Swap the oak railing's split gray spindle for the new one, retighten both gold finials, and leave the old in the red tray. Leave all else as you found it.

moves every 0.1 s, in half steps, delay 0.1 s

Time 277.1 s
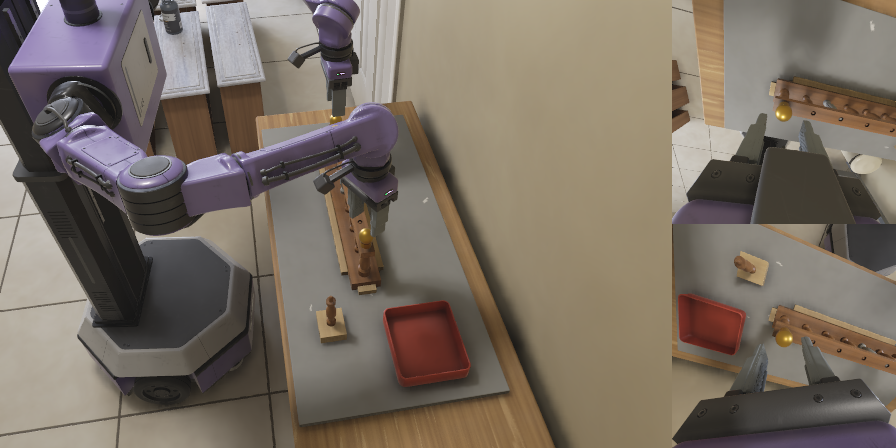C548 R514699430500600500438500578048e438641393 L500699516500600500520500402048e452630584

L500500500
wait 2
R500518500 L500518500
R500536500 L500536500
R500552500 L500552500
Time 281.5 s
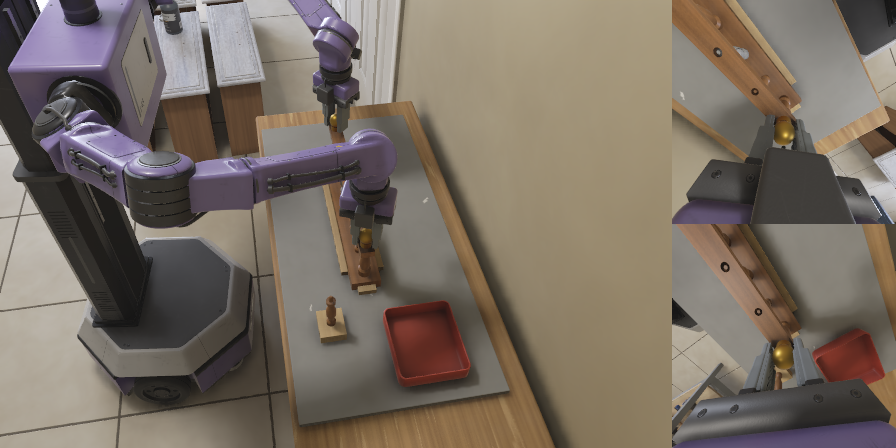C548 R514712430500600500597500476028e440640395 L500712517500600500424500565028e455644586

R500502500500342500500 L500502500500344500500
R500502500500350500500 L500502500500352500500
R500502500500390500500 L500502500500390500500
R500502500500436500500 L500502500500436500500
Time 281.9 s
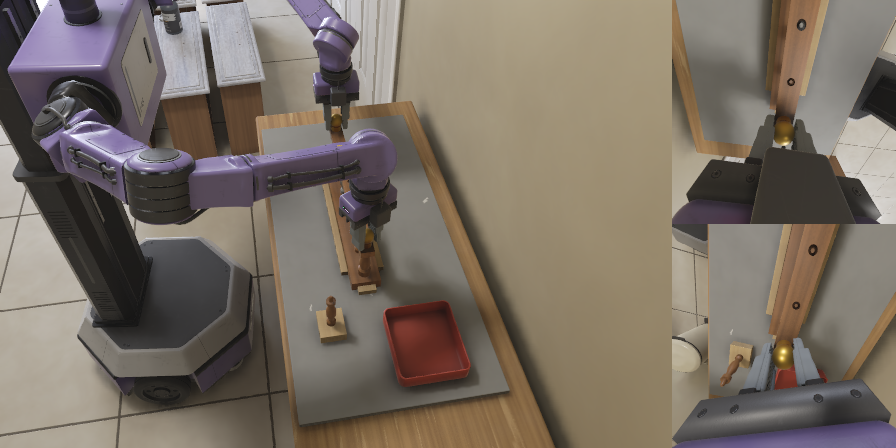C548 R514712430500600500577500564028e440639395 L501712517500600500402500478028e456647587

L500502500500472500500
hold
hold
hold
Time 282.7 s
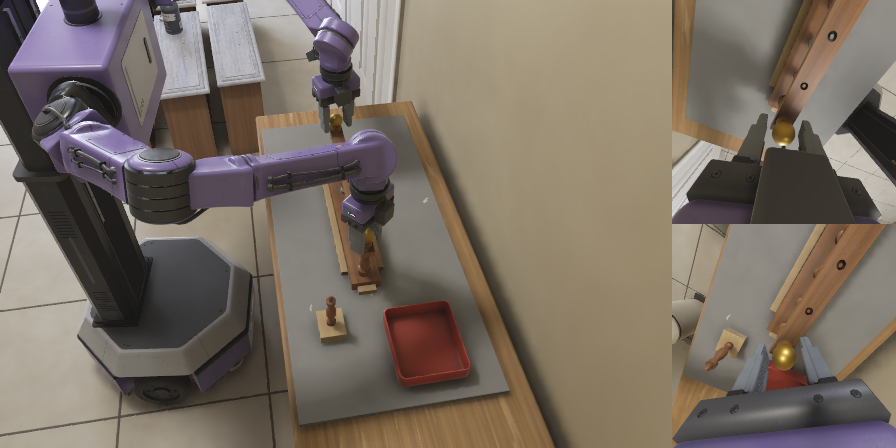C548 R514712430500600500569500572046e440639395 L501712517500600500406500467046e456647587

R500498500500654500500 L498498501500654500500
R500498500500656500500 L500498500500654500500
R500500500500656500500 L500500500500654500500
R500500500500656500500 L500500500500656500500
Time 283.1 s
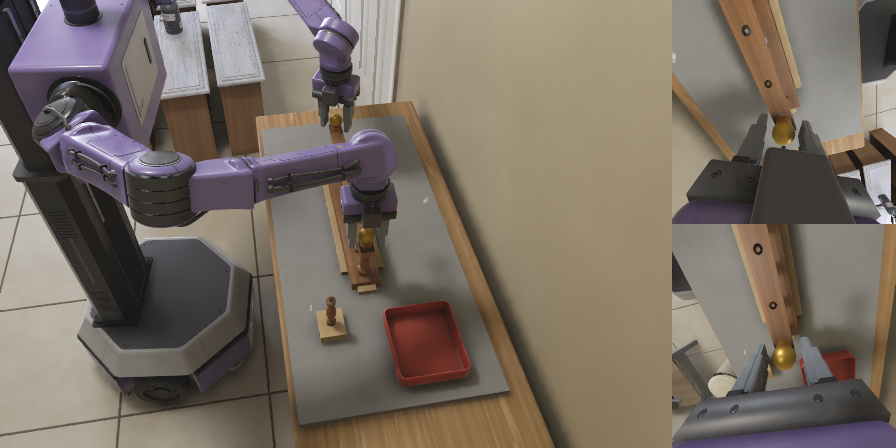C548 R514712430500600500600500500046e440640395 L500712517500600500411500546046e455644586

R500500500500656500500 L500500500500656500500
R500500500500656500500 L498500501500656500500
R500500500500656500500e498514494 L500500500500656500500
R500500500500656500500 L500498500500656500500
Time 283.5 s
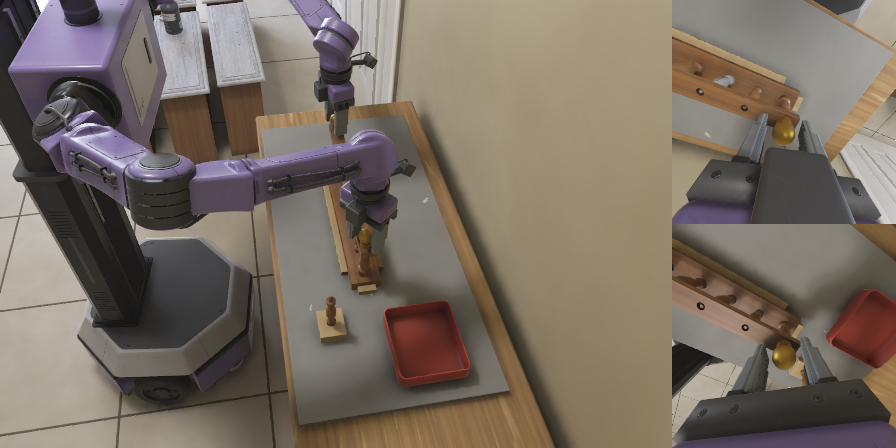C548 R514712430500600500567500426046e440641394 L501712517500600500474500597046e455642585

R500500500500656500500 L500500500500656500500
R500500500500656500500 L500500500500656500500
R498500501500656500500 L500500500500656500500
R498500501501656502500 L500500500500656500500
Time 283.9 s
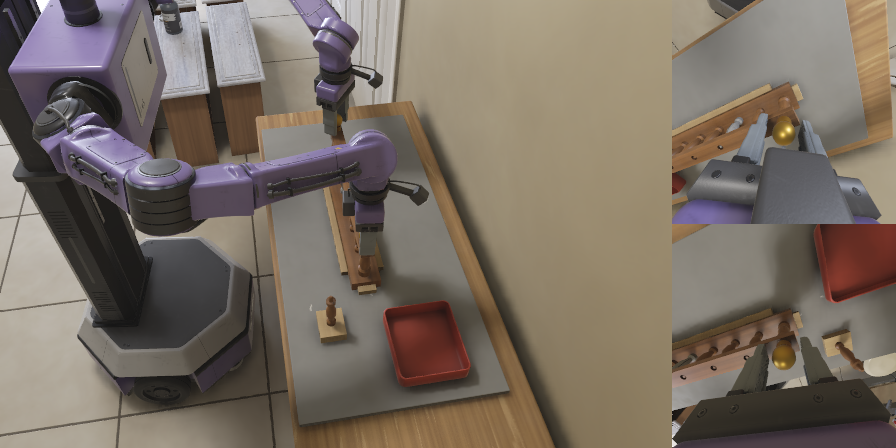C548 R514712430500600500490500401046e439643394 L501712516500600500554500584046e455641585

R498500501501656502500 L500500500500656500500
R500500500501656502500 L500500500500656500500
R500500500500656500500 L500500500500656500500
R500500500498656501500 L498500501501656502500
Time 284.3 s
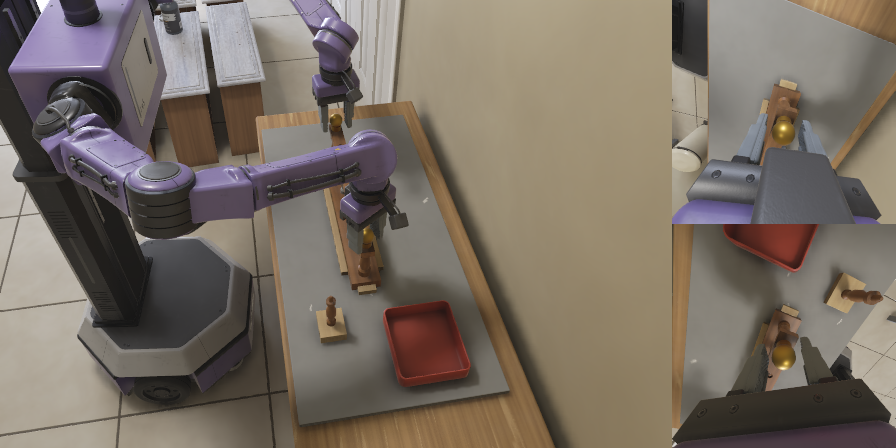C548 R514712430500600501419500441046e439644393 L501712516501600500599499516046e455639584

R500500500498656501500 L498500501501656502500
R500500500500648500500 L500498500500648500500
R500498500500608500500 L500498500500608500500
R500500500500564500460 L500500500500564500460
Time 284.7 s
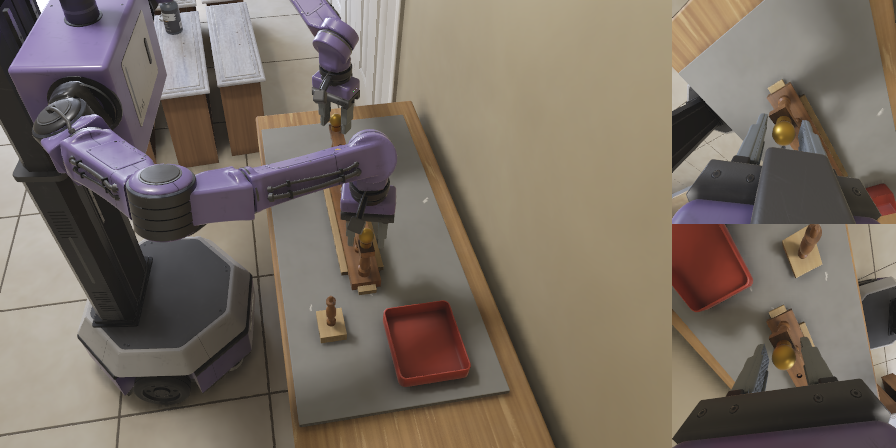C548 R514712430500600500402500520046e439645393 L500712517500600500578500438046e454638584

R498500501501528502460 L500500500500528500460
R500500500500502500460 L501500502500502500460
R500500500500456500490 L500500500500456500490
R500500500500408500490 L500500500500408500490
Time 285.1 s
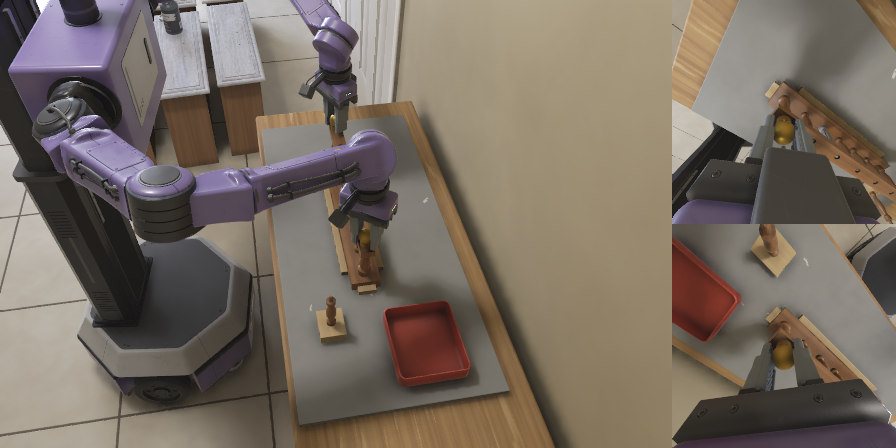C548 R514712430500600500411500546028e439646393 L500712516500600500558500419028e454637584

R500500500500372500490 L501500502500372500490
R500500500500354500500 L501500502500354500500
R500500500500348500500 L501500502500348500500
R500500500500344500500e500498500 L501500502500344500500
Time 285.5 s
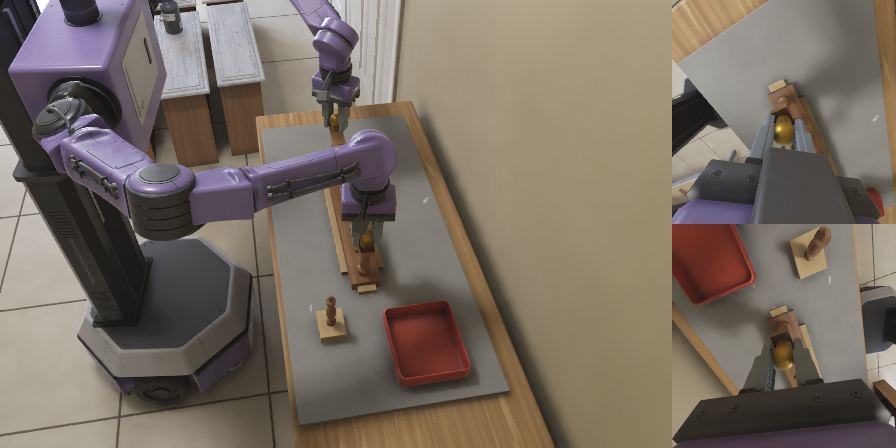C548 R514712430500600500400500492028e439644393 L500712516500600500592500462028e454638584

R500500500500344500500 L501500502500344500500
R500500500500344500500 L501500502500344500500
R500500500500344500500 L498500501500344500500
R500500500500344500500 L498500501500344500500
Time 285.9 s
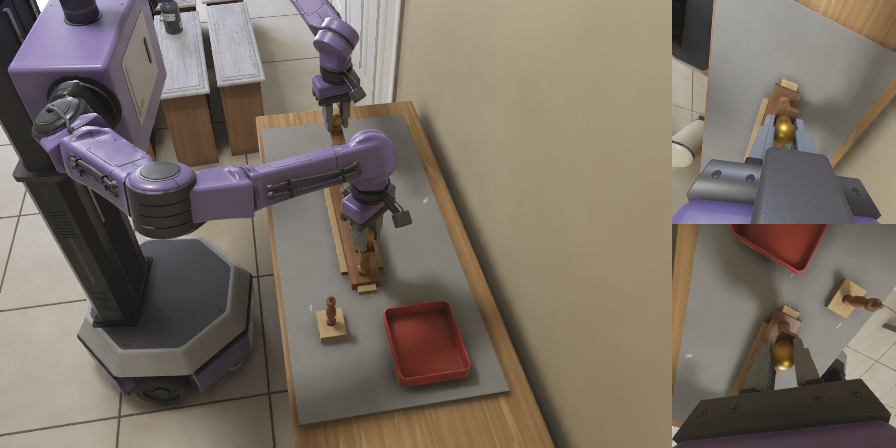C548 R514712430500600500439500421028e440644393 L501712516500600500590500543028e455639584

R500500500500344500500 L498500501500344500500
R500500500500344500500 L498500501500344500500
R500500500502344499500 L498500501500344500500
R500500500502344499500 L498500501500344500500
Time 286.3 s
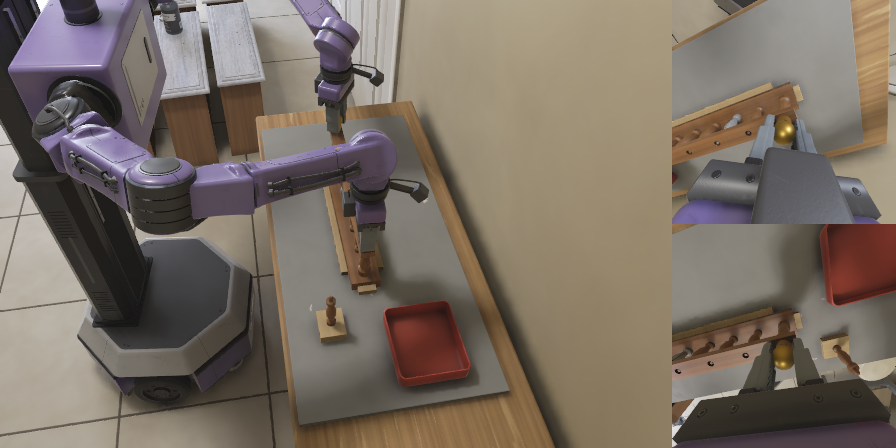C548 R514712430500600500518500402028e440642394 L501712517500600500529500596028e455640585

R500500500502344499500 L498500501500344500500
R500500500502344499500 L498500501500344500500
R500500500502344499500 L497500499500344500500
R500500500500342500500 L497500499500342500500
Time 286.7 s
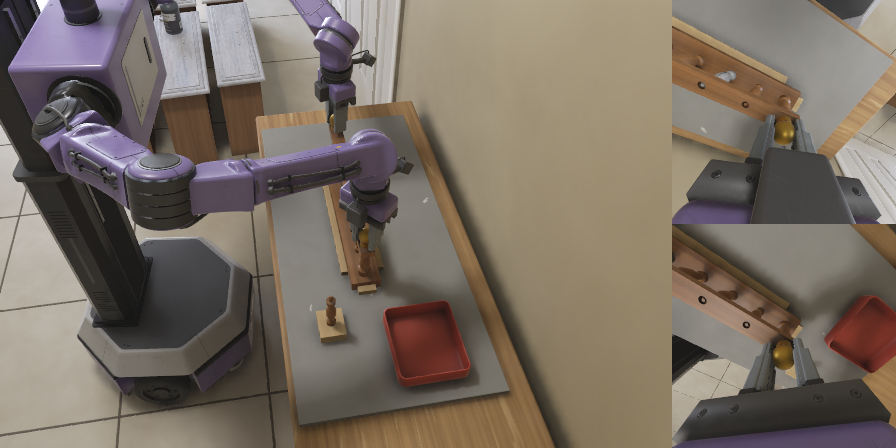C548 R514712430500600500585500447028e440641394 L501712517500600500448500586028e455642586

R500500500500342500500 L499502498500342500500
R500500500500344500500 L499502498500344500500e503522503
R500500500500344500500 L499502498500344500500
R500500500502352499500 L499502498500352500500
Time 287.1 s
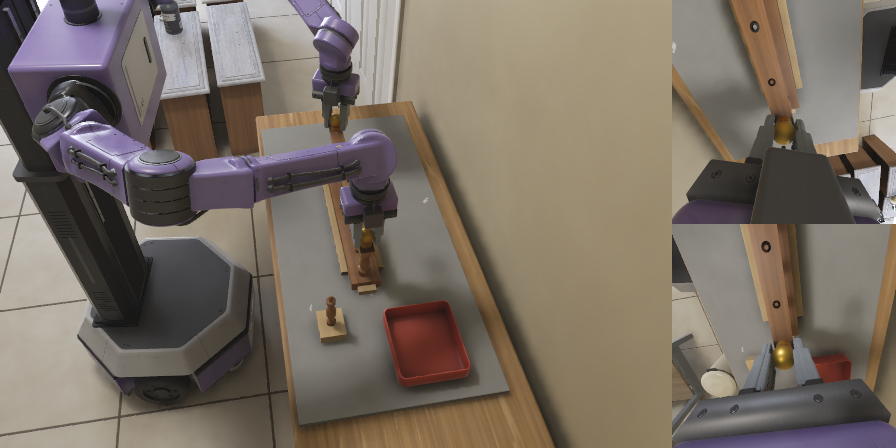C548 R514712430500600500596500528028e440640395 L500712517500600500402500518028e455644586

R500502500502390499500 L499502498500390500500
L502502499500436500500
R501502502502472499500
hold
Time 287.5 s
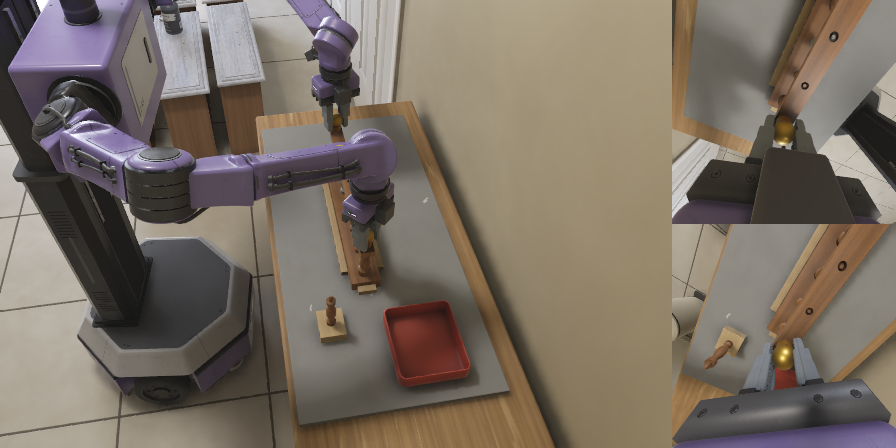C548 R514712430500600500559500581028e440639395 L500712517500600500411500455028e456647587

hold
hold
R500502500502546499518 L502502499500546500518
R500502500502594499500 L501502497500594500500
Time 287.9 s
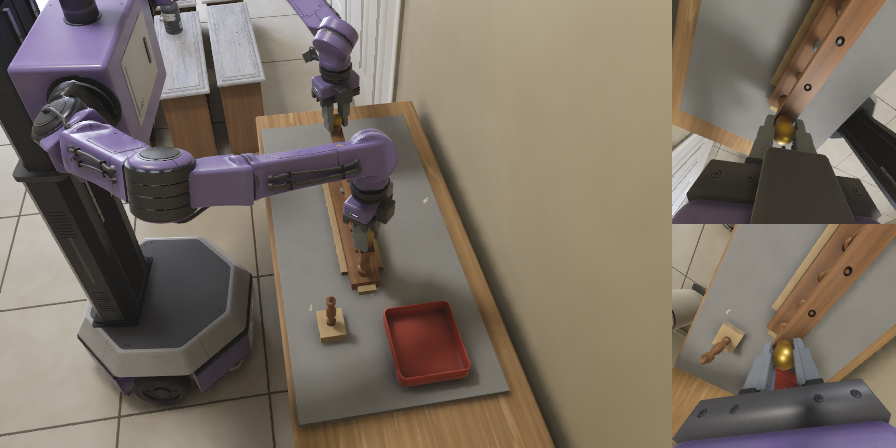C548 R514712430500600500555500583028e440639395 L500712517500600500413500451028e456647587

R500500500500634500500 L499500498500634500500
R500498500500648500500e498512494 L499498498500650500500
R498498501500654500500 L498498501500654500500
R500500500500654500500 L500500500500654500500
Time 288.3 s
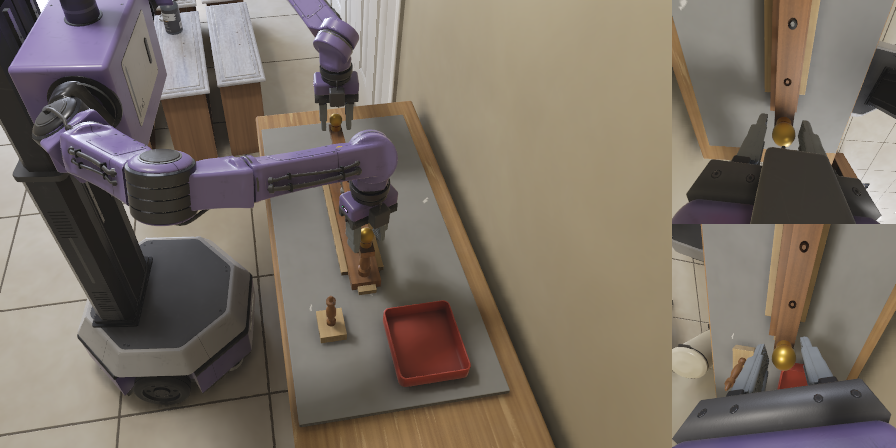C548 R514712430500600500591500540046e440639395 L500712516500600500400500506046e456645586

R500500500500656500500 L500500500500654500500
R500500500500656500500 L500500500500656500500
R500500500500656500500 L501498502500656500500
R500500500500656500500 L501500502500656500500
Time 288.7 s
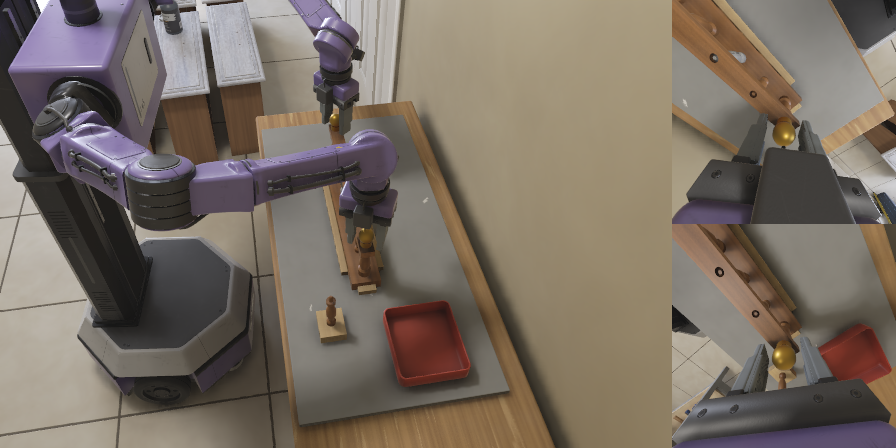C548 R514712430500600500591500460046e440641394 L501712516500600500437500578046e455643586

R500500500500656500500 L500500500500656500500
R500500500500656500500 L500500500500656500500
R500500500501656502500 L500500500500656500500
R500498500501656502500 L500500500500656500500
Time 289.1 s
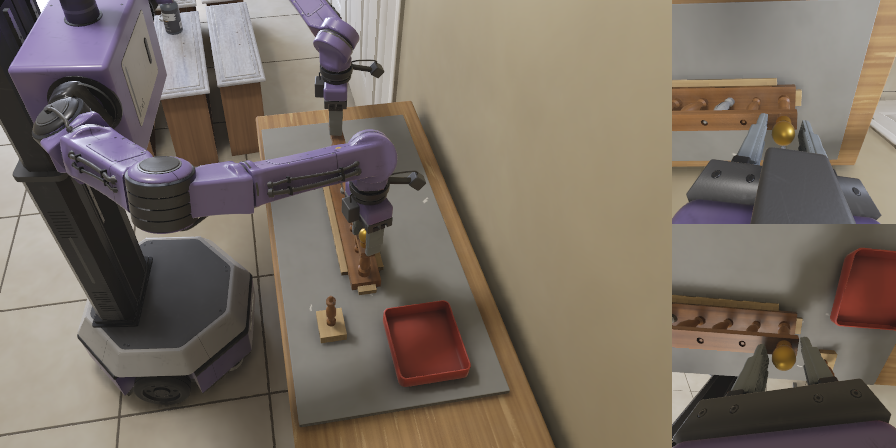C548 R514712430500600500531500405046e440642394 L501712517500600500515500599046e455641585

R500500500500656500500 L500500500500656500500
R500500500500656500500 L498500501500656500500
R498500501500656500500 L500498500498656501500
R498500501500656500500 L500500500498656501500
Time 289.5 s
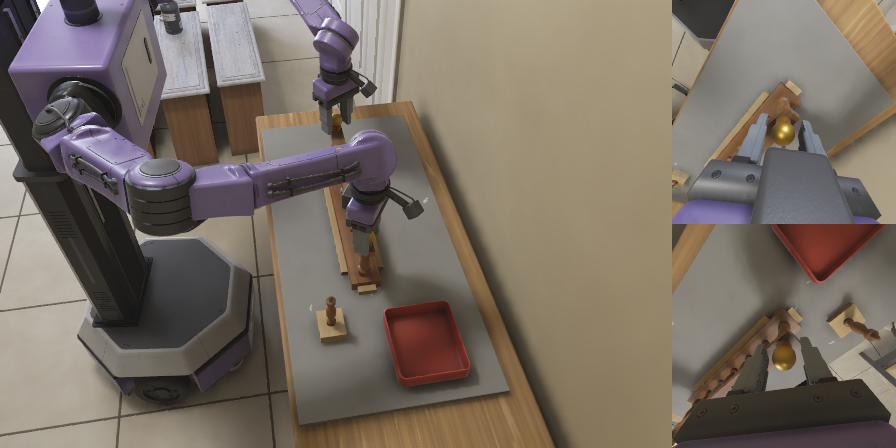C548 R514712430500600500450500413046e439643394 L501712517500600501584500555046e455639584

R498500501501656502500 L500500500500656500500
R500500500501656502500e501514497 L500500500500656500500
R500500500501656502500 L500500500500656500500
R500500500501648502500 L500498500500648500500
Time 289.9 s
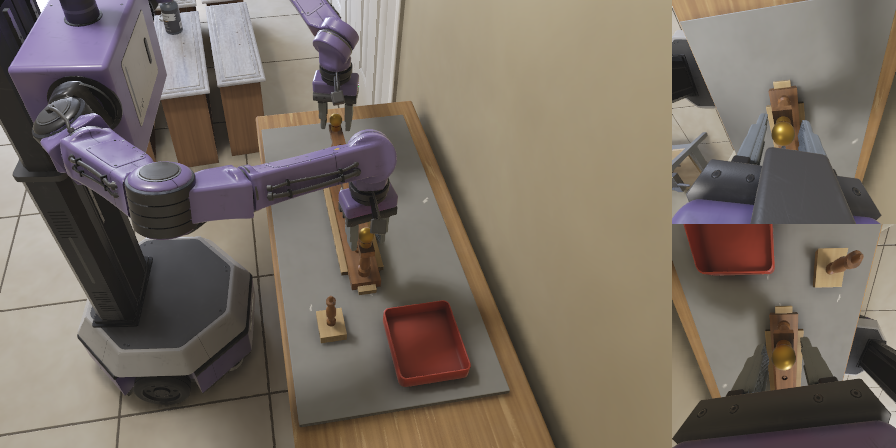C548 R514712430500600501402500479046e439644393 L500712517500600500597500475046e454638584

R500498500500610500500 L500500500500608500500
R500500500500564500460 L498500501500564500460
R500500500500528500460 L498500501500528500460
R500500500500502500460 L500500500500502500460
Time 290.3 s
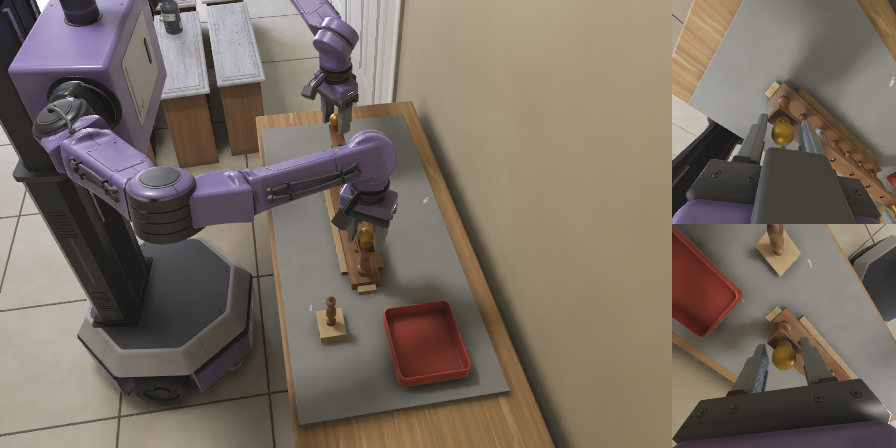C548 R514712430500600501410500543041e439646393 L501712517500600500561500421042e454637584

R500500500500456500490 L500500500500456500500
R500500500500408500490 L500500500500408500500
R500500500500370500490 L500500500500372500500
R500500500500352500500 L500500500500354500500
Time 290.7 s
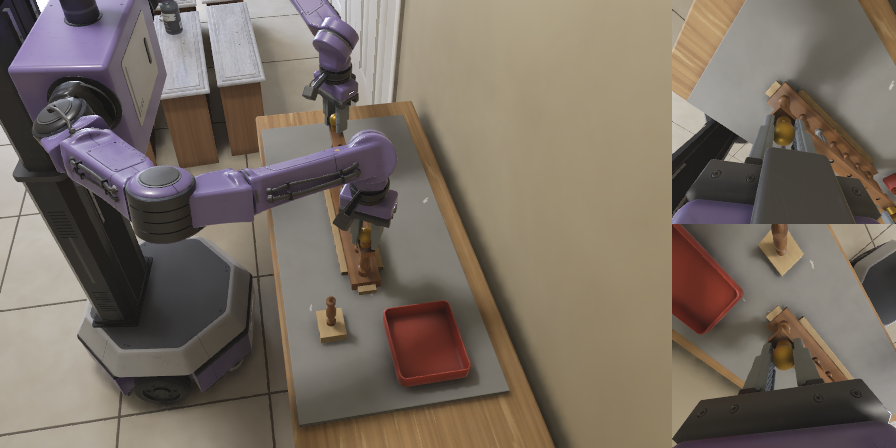C548 R514712430500600501404500530028e439646393 L500712517500600500572500430028e454638584

R500500500499348498500 L500500500500348500500
R500500500499346498500 L500500500500344500500
R500500500499344498500 L500500500500344500500
R500500500499344498500 L500500500500344500500
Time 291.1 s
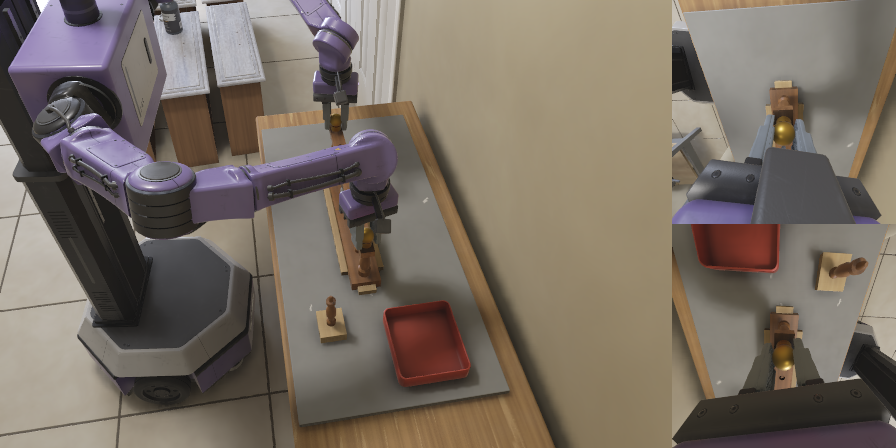C548 R514712430500600501412500452028e440644393 L500712517500600500600500502028e455638584

R500500500499344498500 L500500500500344500500
R500500500501344497500 L500500500500344500500
R501500502501344497500 L500500500500344500500
R501500502502344499500 L500500500500344500500
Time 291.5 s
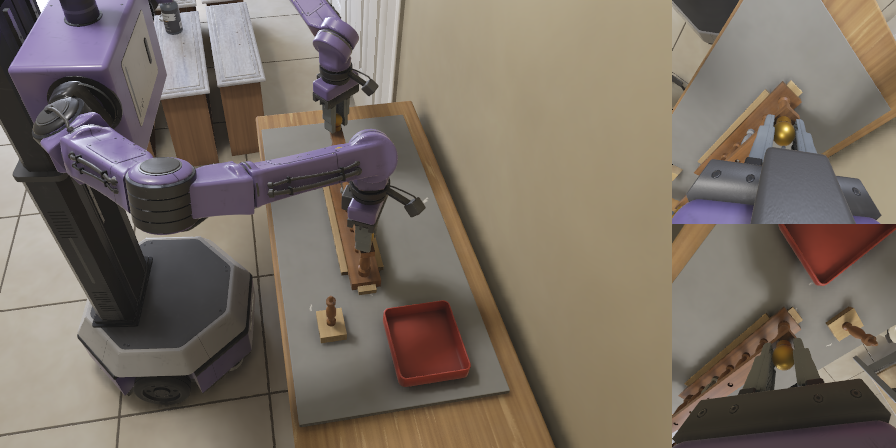C548 R514712430500600500476500403028e440642394 L501712517500600500565500576028e455640585

R501500502502344499500 L500500500500344500500
R500500500500344500500 L500500500500344500500
R500500500502342499500e499502498 L500500500500344500500
R500500500502342499500 L500500500500344500500
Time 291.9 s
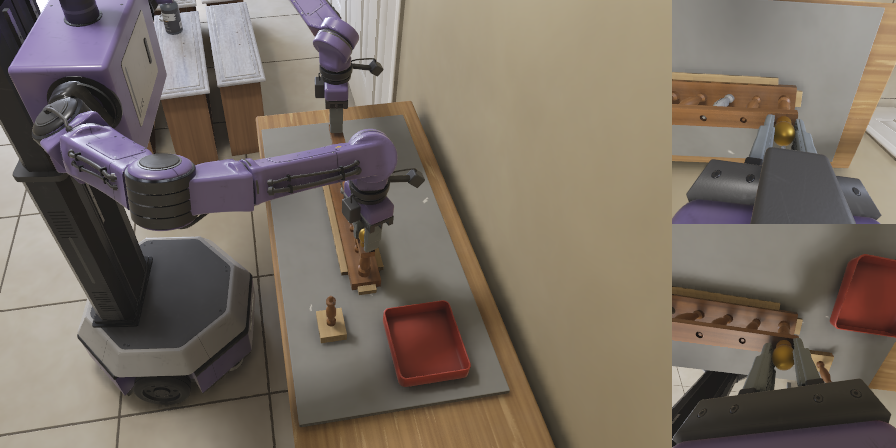C548 R514712430500600500556500417028e440641395 L501712517500600500488500599028e455641585

R500500500502344499500 L500500500500344500500
R500500500500344500500 L500500500500344500500
R500500500500344500500 L500500500500342500500
R500500500500344500500 L500500500500342500500
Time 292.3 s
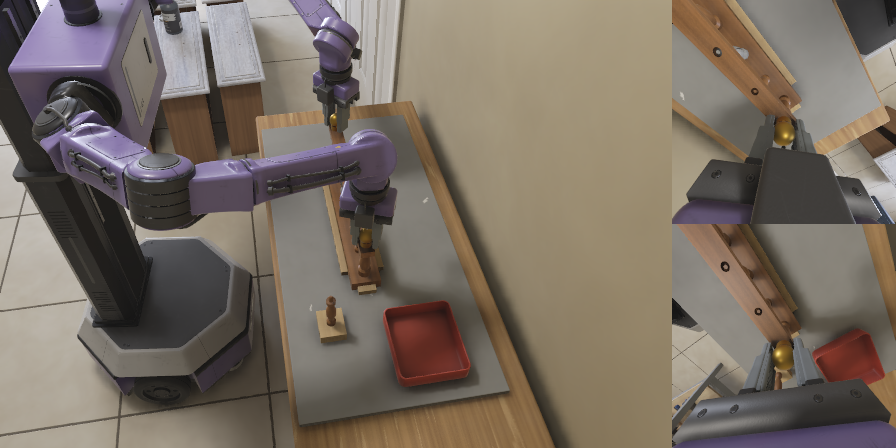C548 R514712430500600500597500476028e440641394 L501712517500600500424500566028e455643586

R500500500500344500500 L500500500500344500500e502522506
R500500500500352500500 L500500500500352500500
R500500500500390500500 L500500500500390500500
hold
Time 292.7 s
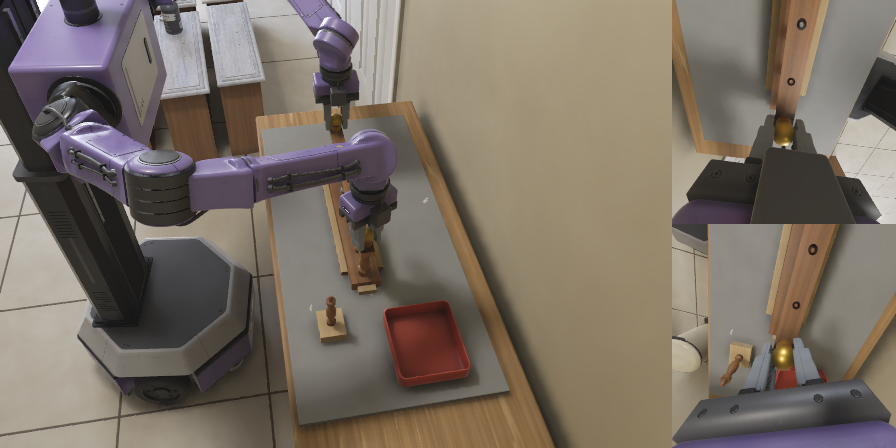C548 R514712430500600500577500564028e440640395 L500712517500600500402500478028e455646587

R500502500500472500500 L500500500500472500500
hold
hold
hold
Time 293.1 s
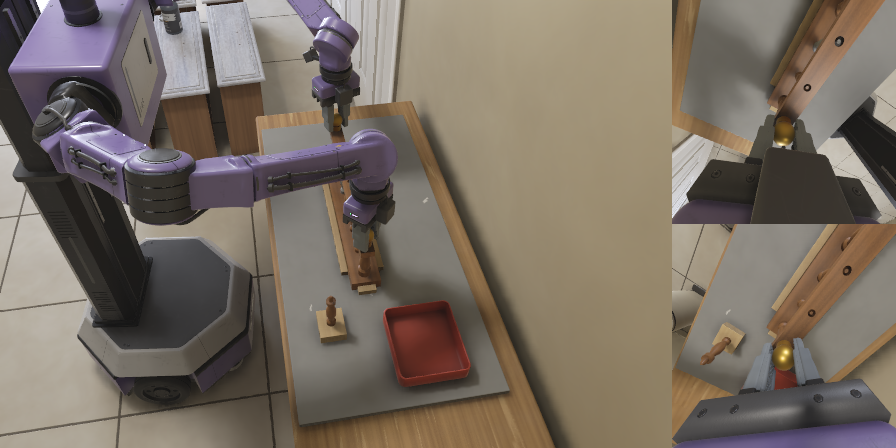C548 R514712430500600500556500583028e440639395 L500712517500600500413500452028e456647587

R500502500500546500518 L500500500500546500518
R500502500500594500500 L500500500500594500500
R501500502500634500500 L500500500500634500500
R500498500500648500500 L500500500500648500500
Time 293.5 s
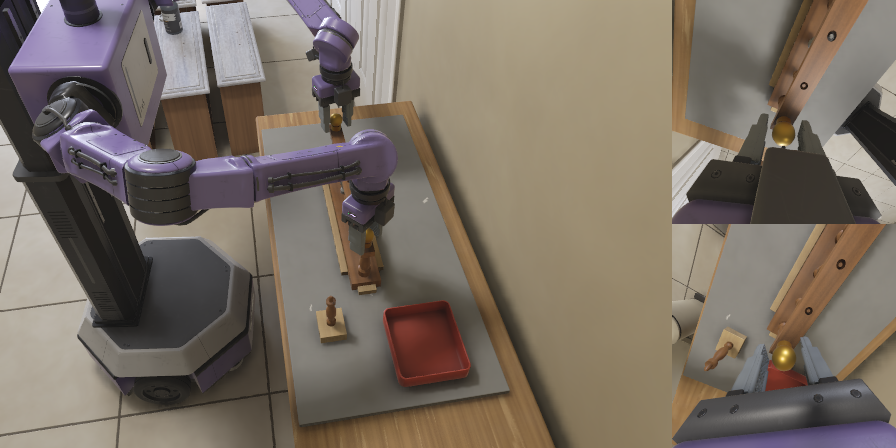C548 R514712430500600500569500572046e440640395 L501712517500600500406500467046e456646587

R498498501500654500500 L500500500500654500500
R500500500500654500500 L500500500500654500500
R500500500500656500500 L500500500500656500500
R500500500500656500500 L500500500500656500500
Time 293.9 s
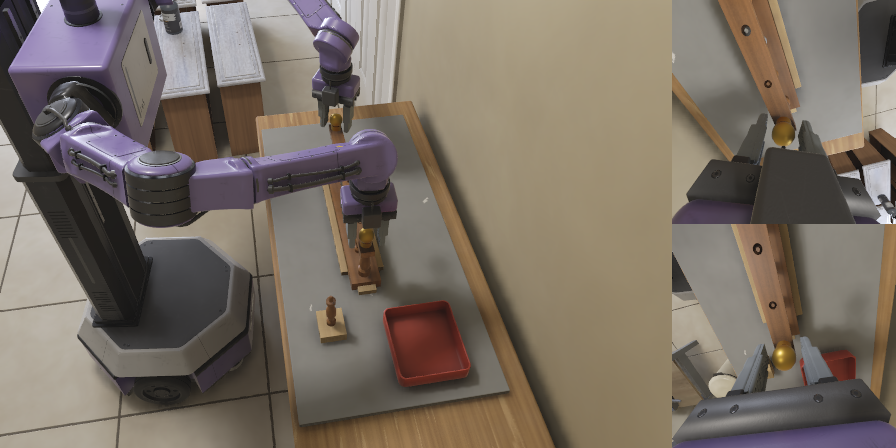C548 R514712430500600500600500500046e440640395 L501712517500600500411500546046e455644586

R500500500500656500500 L500500500500656500500
R498500501500656500500 L500500500500656500500
R500500500500656500500 L500498500500656500500
R500500500500656500500e500514496 L500500500500656500500
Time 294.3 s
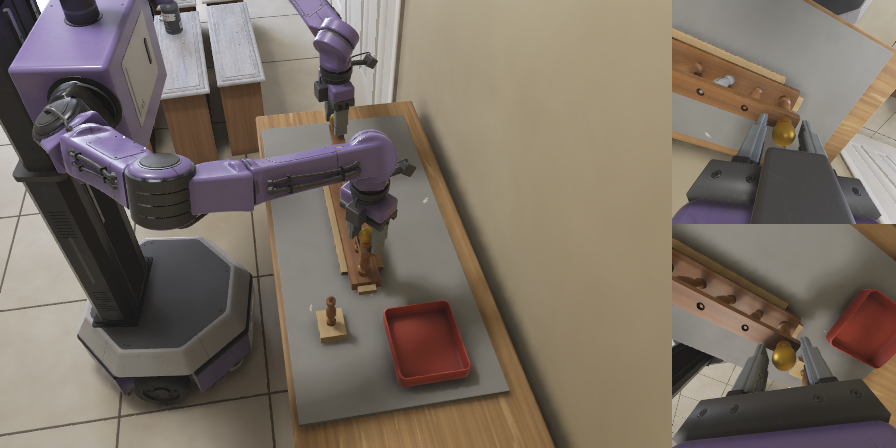C548 R514712430500600500567500426046e440641394 L501712516500600500474500597046e455642585

R500500500500656500500 L498500501500656500500
R500500500500656500500 L500500500500656500500
R500498500500656500500 L500500500500656500500
R500500500501656502500 L500500500500656500500
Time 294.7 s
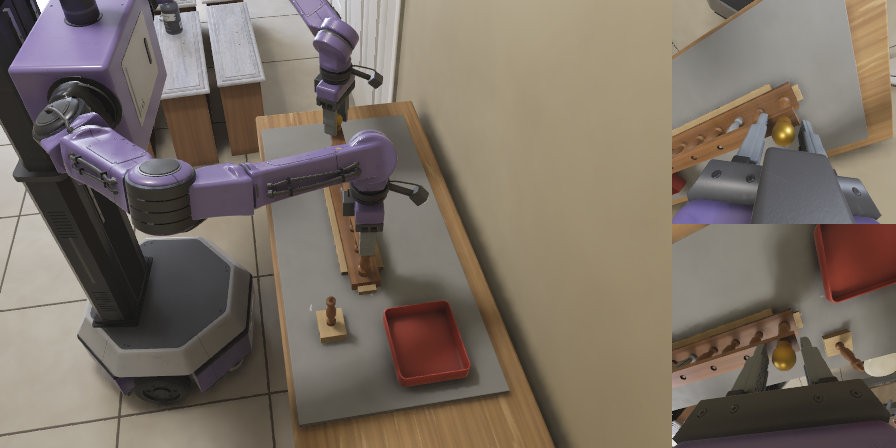C548 R514712430500600500490500401046e439643394 L501712517500600500554500584046e455640585

R498500501501656502500 L500500500498656501500
R500500500501656502500 L500500500500656500500
R500500500500656500500 L500500500500654500500
R500500500500656500500 L498498501500654500500
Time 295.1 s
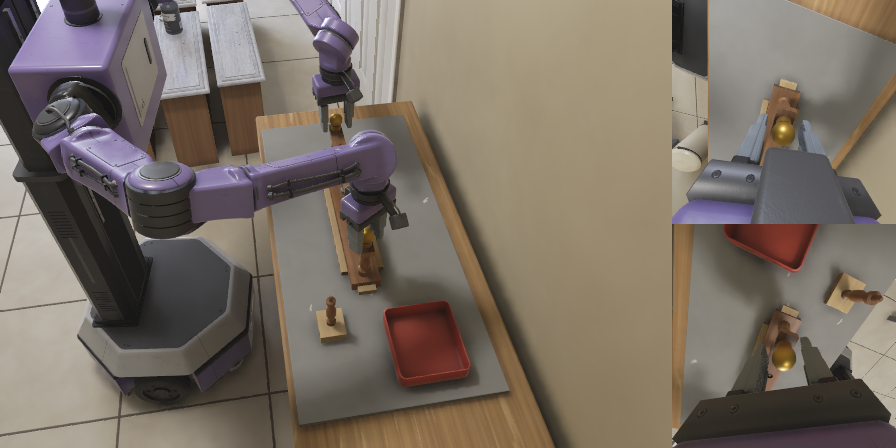C548 R514712430500600501419500441046e439644393 L501712516500600500599500516046e455639584

R498500501500656500500 L500498500500656500500
R498500501501648502500 L500498500500648500500
R500498500501608502500 L500500500500610500500
R500500500500564500460 L500500500500564500460
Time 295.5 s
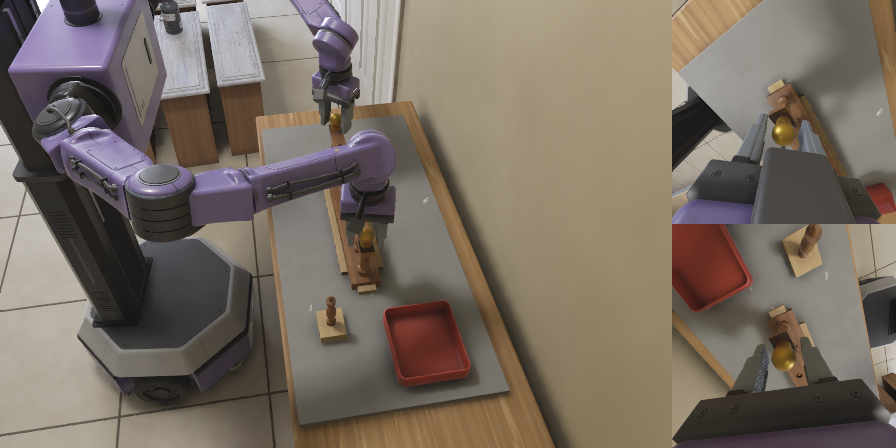C548 R514712430500600501402500520046e439645393 L501712516500600500578500438046e454638584

R500500500500528500460 L500500500500528500460
R500500500500502500472 L500500500500502500468
R500500500500456500500 L500500500500456500500
R500500500500408500500 L500500500500410500500
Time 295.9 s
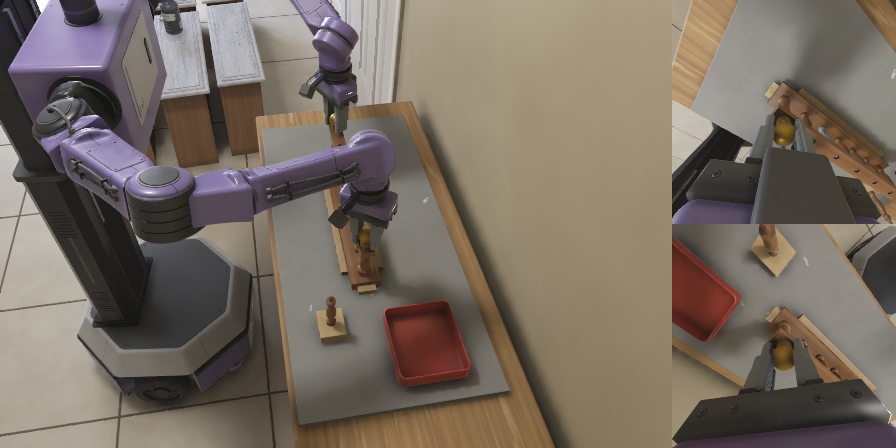C548 R514712430500600501411500546028e439646393 L500712517500600500558500419028e454637584

R500500500500372500500 L500500500500372500500
R500500500500354500500 L500500500500354500500
R500500500499348498500 L500500500500346500500
R500500500499344498500 L500500500500344500500
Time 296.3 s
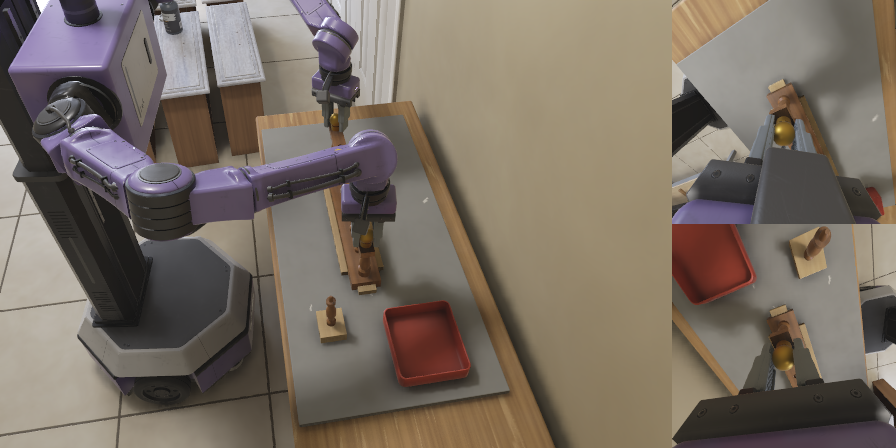C548 R514712430500600501400500492028e439644393 L501712516501600500592500462028e454638584

R500500500499344498500 L500500500500344500500
R500500500499344498500 L500500500498344501500
R500500500499344498500e500498500 L500500500498344501500
R501500502499344498500 L500500500500344500500
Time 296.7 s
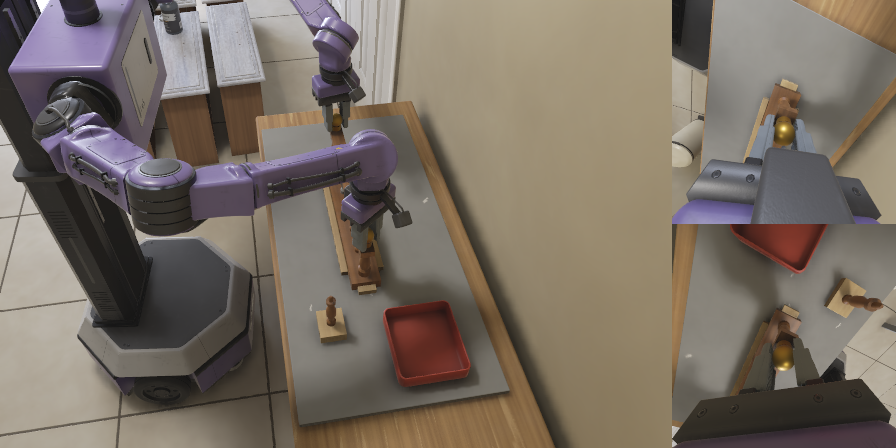C548 R514712430500600500439500421028e440643394 L501712517500600500590500543028e455639584

R501500502501344497500 L500500500500344500500
R501500502502344499500 L498500501500344500500
R500500500502344499500 L498500501500344500500
R500500500502342499500 L500500500500344500500
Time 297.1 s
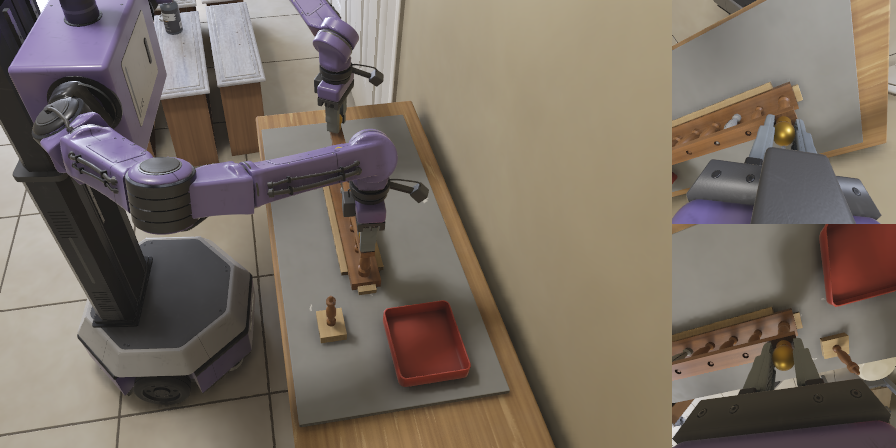C548 R514712430500600500518500402028e440642394 L501712517500600500529500596028e455640585

R500500500502344499500 L500500500500344500500
R500500500502344499500 L500502500500344500500
R500500500502344499500 L500502500500344500500
R500500500502344499500 L500502500500344500500
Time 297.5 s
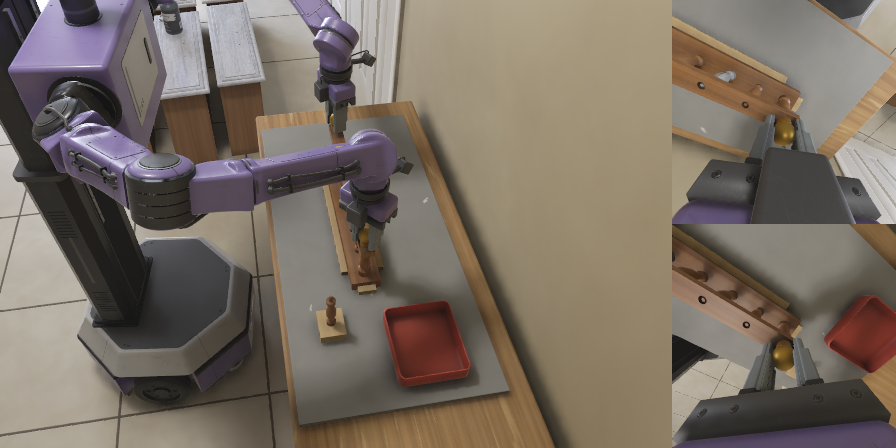C548 R514712430500600500585500447028e440641395 L501712517500600500448500586028e455642585

R500500500500344500500 L500502500499344498500
R500502500500344500500 L500502500499344498500
R500502500500344500500 L500502500500344500500
R500502500500350500500 L500502500500350500500
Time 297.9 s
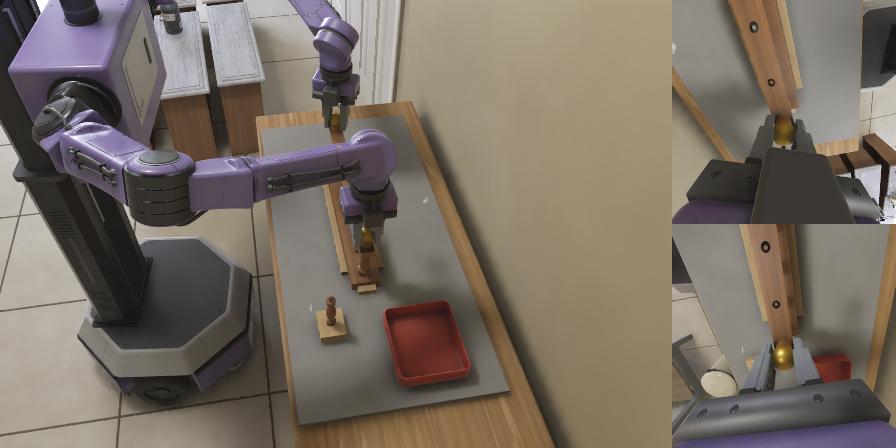C548 R514712430500600500596500528028e440640395 L501712517500600500402500519028e455644586

R500502500500390500500 L500502500500390500500
R500502500500434500500 L500502500500434500500
hold
hold
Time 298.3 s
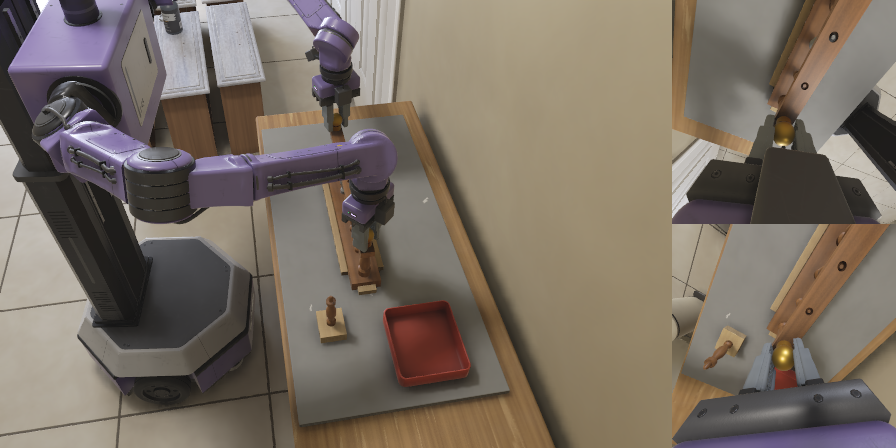C548 R514712430500600500559500581028e440639395 L500712517500600500411500455028e456646586

hold
hold
R500502500500548500518 L500502500500548500518
R500502500500594500500 L500502500500594500500
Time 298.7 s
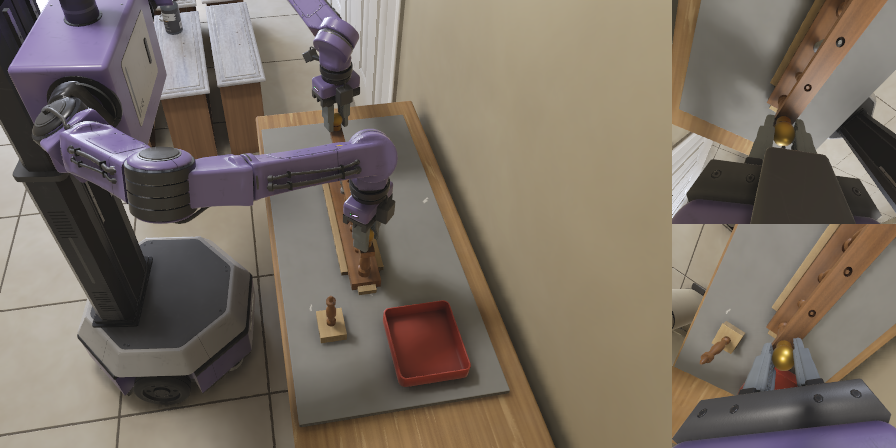C548 R514712430500600500555500583028e440639395 L500712517500600500413500451028e456646586

R501500502500634500500 L500500500499634498500
R501498502500648500500 L500498500500650500500
R500498500500654500500e498512494 L500500500500654500500
R500500500500656500500 L500500500500656500500
